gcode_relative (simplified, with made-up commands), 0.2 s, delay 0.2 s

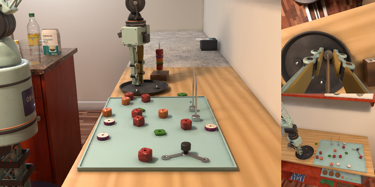R 632 55 918, 0 0 -100, 42 91 0, 27. Base. Camera 745 -1412 1308, -7 95 -30, 100 6 -3

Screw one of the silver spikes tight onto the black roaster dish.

G91 G1 X-0.1 Y-0.4 Z0.2 A-0.1 B0.1 C-8.5 S0.4
